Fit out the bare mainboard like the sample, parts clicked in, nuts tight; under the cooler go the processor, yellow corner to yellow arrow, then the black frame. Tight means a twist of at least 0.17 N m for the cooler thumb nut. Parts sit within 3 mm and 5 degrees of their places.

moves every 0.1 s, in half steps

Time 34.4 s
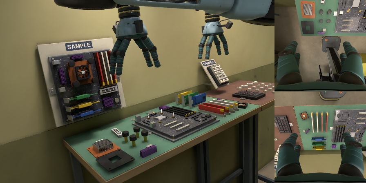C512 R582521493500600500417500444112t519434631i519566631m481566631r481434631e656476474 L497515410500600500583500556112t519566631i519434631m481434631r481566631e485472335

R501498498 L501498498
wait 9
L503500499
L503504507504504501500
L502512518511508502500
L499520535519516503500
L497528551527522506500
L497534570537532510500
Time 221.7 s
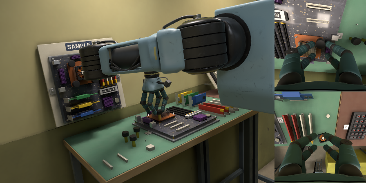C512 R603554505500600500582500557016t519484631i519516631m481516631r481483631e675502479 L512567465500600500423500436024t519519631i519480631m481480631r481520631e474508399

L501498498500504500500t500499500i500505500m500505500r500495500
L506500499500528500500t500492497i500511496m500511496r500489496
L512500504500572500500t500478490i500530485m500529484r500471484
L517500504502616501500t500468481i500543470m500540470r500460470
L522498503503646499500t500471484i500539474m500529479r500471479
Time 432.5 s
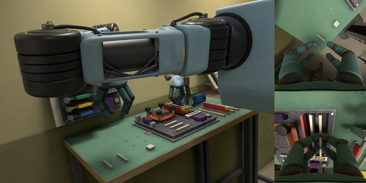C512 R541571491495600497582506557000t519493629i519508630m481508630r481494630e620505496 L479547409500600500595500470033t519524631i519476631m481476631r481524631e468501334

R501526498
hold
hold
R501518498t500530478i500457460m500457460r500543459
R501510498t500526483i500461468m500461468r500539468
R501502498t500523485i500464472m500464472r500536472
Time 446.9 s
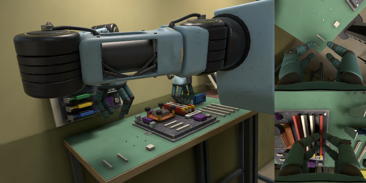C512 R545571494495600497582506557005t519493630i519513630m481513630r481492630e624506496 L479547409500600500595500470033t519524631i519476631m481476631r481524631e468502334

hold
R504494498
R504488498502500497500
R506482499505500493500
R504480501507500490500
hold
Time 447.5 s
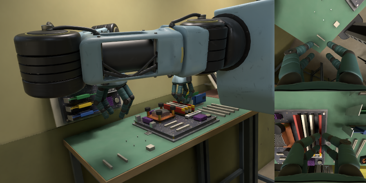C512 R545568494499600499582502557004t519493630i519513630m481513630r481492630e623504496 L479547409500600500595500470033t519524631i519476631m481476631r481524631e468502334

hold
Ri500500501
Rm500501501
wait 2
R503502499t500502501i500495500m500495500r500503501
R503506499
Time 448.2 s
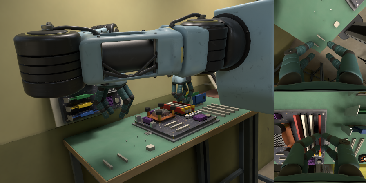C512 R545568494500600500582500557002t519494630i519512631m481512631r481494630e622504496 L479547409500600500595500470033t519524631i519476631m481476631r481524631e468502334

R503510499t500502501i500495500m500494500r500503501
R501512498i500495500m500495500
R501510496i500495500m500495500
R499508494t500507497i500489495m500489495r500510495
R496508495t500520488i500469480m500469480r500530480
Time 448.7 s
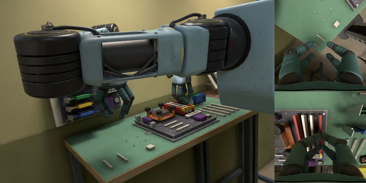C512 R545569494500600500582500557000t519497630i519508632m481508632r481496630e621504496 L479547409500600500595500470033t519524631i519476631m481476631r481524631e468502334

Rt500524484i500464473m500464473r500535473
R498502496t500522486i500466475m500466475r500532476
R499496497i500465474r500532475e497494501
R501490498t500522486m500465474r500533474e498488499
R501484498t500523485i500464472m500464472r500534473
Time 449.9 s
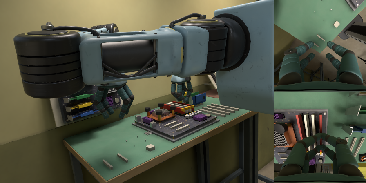C512 R545567493500600500582500557000t519498629i519507631m481507631r481498630e621502496 L479547409500600500595500470033t519524631i519476631m481476631r481524631e468502334

R506492499t500501496i500485489m500486489r500511490
R514484500500498500500t500477501i500515499m500515499r500480500
R532478500500496500500t500469502i500527501m500527501r500468502
R559476502500492500500m500526502
R590478507500490500500t500486501r500481501
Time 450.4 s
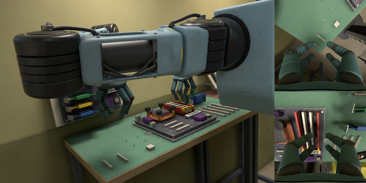C512 R548564493500600500581500558039t519471631i519526631m481526631r481474631e625501496 L479548409500600500595500470033t519524631i519476631m481476631r481524631e468502334

R618484509500486500500t500496500m500507500
R637492509500482500500i500502500m500502500r500498500
R647502509500480500500
R652510508500480500500t500501500r500501500
R654520509499480497500m500499500
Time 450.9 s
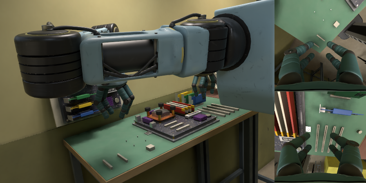C512 R573563495499600500574501567050t519467631i519533632m481533631r481467631e650502493 L479547409500600500595500470033t519524631i519476631m481476631r481524631e468502334

R654528509499480497500
R650536509499480497500t500501500i500499500r500501500
R644542507499482497500m500499500
R629544507499484497500
R609542505499486497500
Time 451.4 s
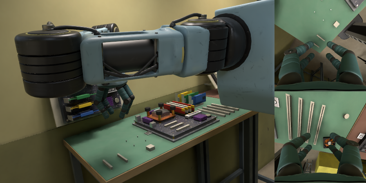C512 R602569497499600500565500576048t519468631i519532632m481532631r481468631e676505478 L479547409500600500595500470033t519524631i519476631m481476631r481524631e468502334

R581534502
R552524502501494498500
R529514500500496500500
hold
hold
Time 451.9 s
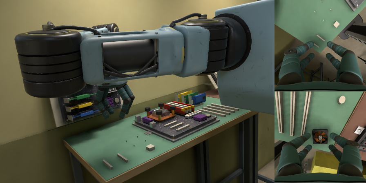C512 R613574498499600500561500579048t519468631i519532632m481532631r481468631e683505470 L479547409500600500595500470033t519524631i519476631m481476631r481524631e468502334

hold
R501500498
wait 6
R499498497
hold
hold
hold
R501502498
R501506498
R499512497
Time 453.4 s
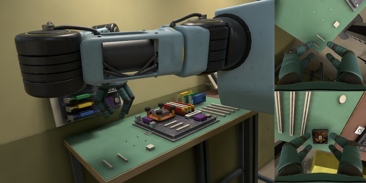C512 R613575497500600500561500579048t519468631i519532632m481532631r481468631e683505470 L479547409500600500595500470033t519524631i519476631m481476631r481524631e468502334

R498518499
R498522499
R499522497
R501516498
R501510498
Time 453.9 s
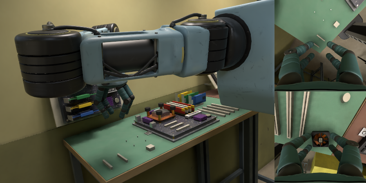C512 R613579497500600500561500579048t519468631i519532632m481532631r481468631e682506471 L479547409500600500595500470033t519524631i519476631m481476631r481524631e468502334

hold
R501502498
hold
hold
Rt500505500i500494500m500495500r500505500
hold
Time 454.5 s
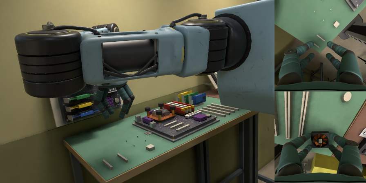C512 R613579497500600500561500579044t519470631i519530632m481530631r481470631e682506471 L479547409500600500595500470033t519524631i519476631m481476631r481524631e468502334

Rt500505500m500495500r500505500
Rt500502499i500495498m500496499r500504499
Rt500505499i500490497m500491498r500509498
hold
R501498498t500505499i500491498m500491498r500509498
R501494498t500506499i500492499m500491498r500508498
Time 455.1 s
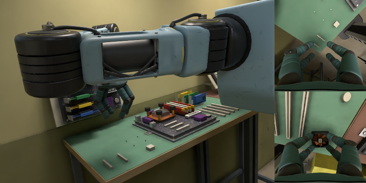C512 R613579497500600500561500579031t519476630i519523630m481523630r481476630e682506471 L479547409500600500595500470033t519524631i519476631m481476631r481524631e468502334

R495486497500504500500t500506499i500491498m500492498r500508498
R486474495501508498500t500506499i500490498m500491498r500510498
R468464490501518498500i500489497m500489497r500511497
R447456485500530500500t500507498i500487497m500488497r500513497
R420454479500546500500t500508498i500486496m500487496r500514496
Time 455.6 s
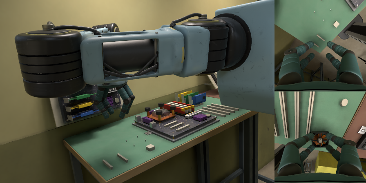C512 R607573496500600500569500572031t519476630i519523630m481523630r481476630e680506473 L479547409500600500595500470033t519524631i519476631m481476631r481524631e468502334

R394452473500560500500t500509498i500485496m500485496r500515496e421486572 Le502500501
R376454468500570500500t500510497i500483495m500484495r500517495e400480582
R369456465500576500500
R362458463500580500500
R361462462499582502500
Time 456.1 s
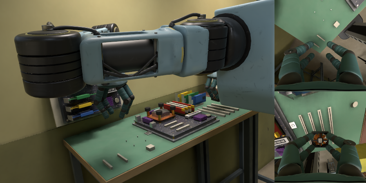C512 R583565490501600500595499532031t519476630i519523630m481523630r481476630e661503488 L479547409500600500595500470033t519524631i519476631m481476631r481524631e468502334

R359464461501582503500
R359470461501582503500
R356474462501582503500
R356480462501584503500e347482511
R355484460501584503500e350486499
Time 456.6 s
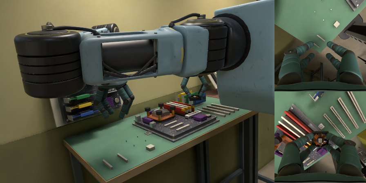C512 R554560483501600500597499477031t519476630i519523630m481523630r481476630e632500496 L479547409500600500595500470033t519524631i519476631m481476631r481524631e468502334

R356486462501584503500
R358490463501584503500
R361496465501582503500
R373504468501574503500
R394516473501562503500
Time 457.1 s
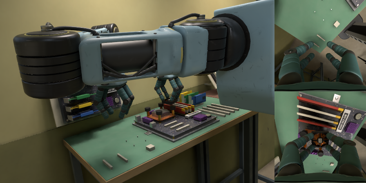C512 R526558476501600500571499430031t519476630i519523630m481523630r481476630e604499491 L479548409500600500595500470033t519524631i519476631m481476631r481524631e468502334

R422524480501548503500
R450530488501532503500
R473528493501518503500
R488524499
R497514501502504501500
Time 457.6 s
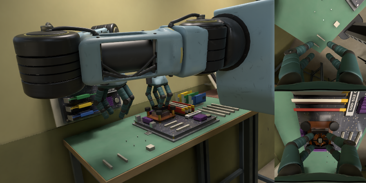C512 R517564474500600500557500418031t519476630i519523630m481523630r481476630e593501486 L479547409500600500595500470033t519524631i519476631m481476631r481524631e468502334

R502508501
hold
hold
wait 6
R504498501
hold
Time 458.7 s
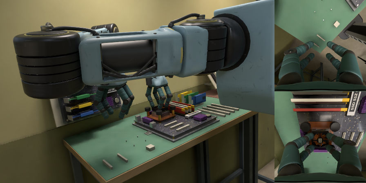C512 R517564475500600500557500418031t519476630i519523630m481523630r481476630e593502486 L479548409500600500595500470033t519524631i519476631m481476631r481524631e468502334

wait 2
R504500498t500514496i500478492m500479492r500522492
Rt500522491i500467484m500467484r500533484
R506504499t500524490i500464481m500465482r500536482
R506506499499502502500m500464482
R504512501
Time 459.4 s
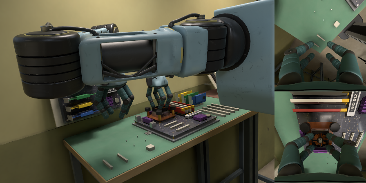C512 R518565474500600500556500417031t519476630i519523630m481523630r481476630e593502486 L479548409500600500595500470033t519524631i519476631m481476631r481524631e468502334

R504516501
R504520501
R503522499
R503526499
R503530499
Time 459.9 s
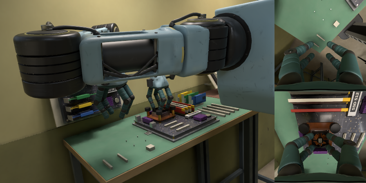C512 R518566474499600500556501417031t519476630i519523630m481523630r481476630e593503487 L479547409500600500595500470033t519524631i519476631m481476631r481524631e468502334

hold
hold
hold
R503520499t500521492i500469485m500469485r500532485
R503510499t500518493i500472488m500473488r500528488
R503502499t500516494i500475490m500476490r500525490
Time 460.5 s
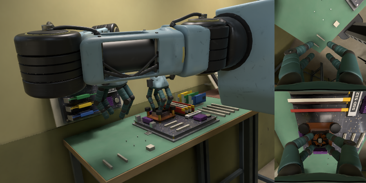C512 R518567474500600500556500417031t519476630i519523630m481523630r481476630e593503486 L479548409500600500595500470033t519524631i519476631m481476631r481524631e468502334

R503494499t500515495i500477491m500478491r500523491
R503492499t500514496i500478492m500479492r500522492
Rt500513496i500480493m500480493r500521493
Rm500481493r500520493
Rt500512497r500519494
Ri500481494m500482494
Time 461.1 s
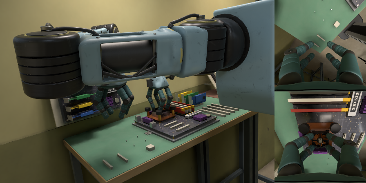C512 R518566475500600500556500417031t519476630i519523631m481523631r481477631e593503487 L479547409500600500595500470033t519524631i519476631m481476631r481524631e468502334

hold
Rt500510498i500484495m500484495r500516495
Rt500504499i500492498m500492498r500508498
Rt500497500i500502500m500502500r500498500
Rt500494500i500506500m500506500r500494500
Rt500494501
hold
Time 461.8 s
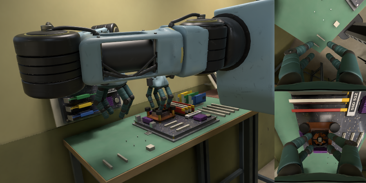C512 R518565474500600500556500417040t519471631i519528631m481528631r481472631e593502487 L479547409500600500595500470033t519524631i519476631m481476631r481524631e468502334

hold
hold
R504496501
R504490501
R510480507
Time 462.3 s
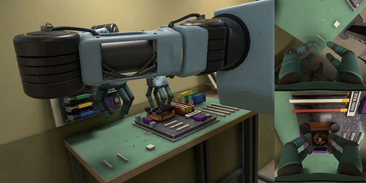C512 R518565475500600500556500417042t519471631i519529631m481529631r481471631e594502487 L479547409500600500595500470033t519524631i519476631m481476631r481524631e468502334

R519472518
R534466538
R554464559
R572468582
R587474599
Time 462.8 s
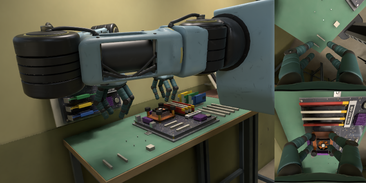C512 R526559484499600500556500417042t519471631i519529631m481529631r481471631e601500491 L479548409500600500595500470033t519524631i519476631m481476631r481524631e468502334

R596482610
R600490615
R602498617501498498500
R601508618
R602518617e576504509
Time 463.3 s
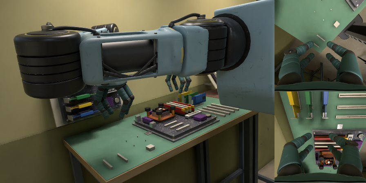C512 R545558507499600500557500418042t519471631i519529631m481529631r481471631e620499496 L479547409500600500595500470033t519524631i519476631m481476631r481524631e468502334

R599526614
R589528603
R576530587
R558526564
R539522542
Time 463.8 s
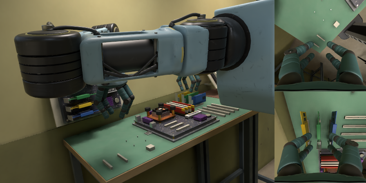C512 R561563526500600500557500418042t519471631i519529631m481529631r481471631e631501496 L479547409500600500595500470033t519524631i519476631m481476631r481524631e468502334

R523514523500500500500
hold
hold
R503500499
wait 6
R501498498
hold
hold
R501500498t500505500i500496501m500496501r500504501
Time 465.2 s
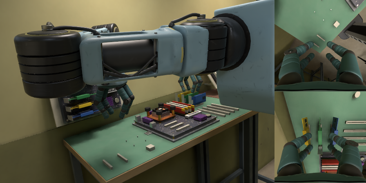C512 R563565528500600500557500418042t519471631i519529631m481529631r481471631e633502496 L479547409500600500595500470033t519524631i519476631m481476631r481524631e468502334

R501502498
R501506498t500506499i500495500m500496500r500504500
R501508498t500506500i500495500m500495500r500505500
R501512498i500495500m500494500r500506500
R501514498t500503500i500494499m500494499r500506499
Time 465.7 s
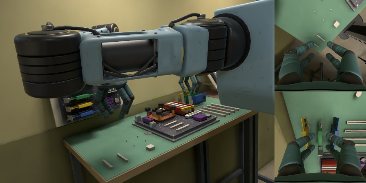C512 R563566528500600499557500418026t519480631i519522631m481522631r481478631e632503496 L479547409500600500595500470033t519524631i519476631m481476631r481524631e468502334

R500518500t500501500i500497500m500497500r500503500
R500520500i500499500
R501518498
R501512498
hold
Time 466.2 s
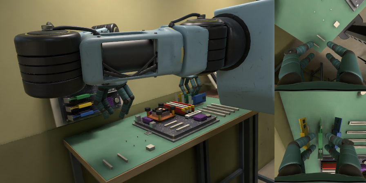C512 R562570528500600500557500418024t519480631i519520631m481520631r481480631e632504496 L479547409500600500595500470033t519524631i519476631m481476631r481524631e468502334

hold
hold
Rt500505500i500495500m500495500r500505500
hold
Rt500505500i500495500m500495500r500505500
Rt500505500i500495500m500495500r500505500
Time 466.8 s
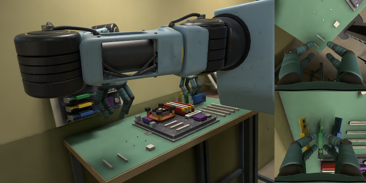C512 R562570528500600500557500418014t519485631i519515631m481515631r481485631e632504496 L479547409500600500595500470033t519524631i519476631m481476631r481524631e468502334

Rt500505500i500495500m500495500r500505500
Rt500505500i500495500m500495500r500505500
Rt500501500i500499500m500499500r500505500
Rt500511495i500483492m500483492r500516492
Rt500522488i500467480m500467480r500531481
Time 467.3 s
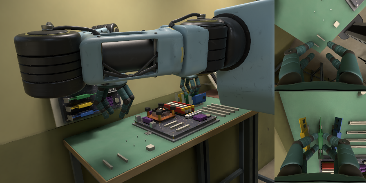C512 R562570528500600500557500418007t519489631i519512631m481512631r481489631e632504496 L479547409500600500595500470033t519524631i519476631m481476631r481524631e468502334

Rt500529481i500458467m500458467r500540468
Ri500459468
R503494499
R501486498t500527483
R502474497
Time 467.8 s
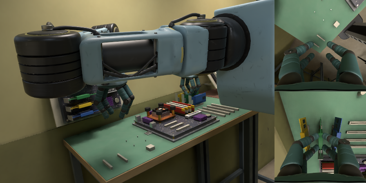C512 R562569528500600499557500418005t519490630i519511631m481511631r481490631e632504496 L479547409500600500595500470033t519524631i519476631m481476631r481524631e468502334

R498460492
R494448481
R485436465
R475430441
R462428421
